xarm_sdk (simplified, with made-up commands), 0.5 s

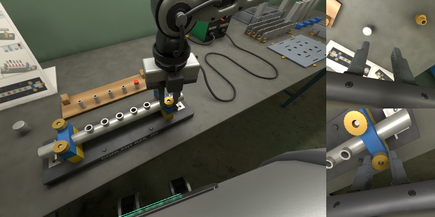R 330 -106 108, 1 0 -100, -8 -100 0, 27. L 362 332 216, 8 6 -99, -56 83 0, 37. Base. Head -17 54. Camera 111 -22 386, 57 -18 -80, -30 -95 0
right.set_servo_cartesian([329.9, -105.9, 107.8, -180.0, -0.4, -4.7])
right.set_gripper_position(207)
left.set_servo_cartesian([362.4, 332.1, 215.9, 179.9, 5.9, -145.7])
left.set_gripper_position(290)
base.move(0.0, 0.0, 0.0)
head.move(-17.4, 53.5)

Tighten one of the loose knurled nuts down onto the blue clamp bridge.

right.set_servo_cartesian([326.4, -107.0, 107.7, -180.2, 0.1, -69.8])
right.set_gripper_position(2)
left.set_servo_cartesian([361.6, 331.9, 216.2, 179.8, 5.9, -145.8])
head.move(-17.5, 53.5)
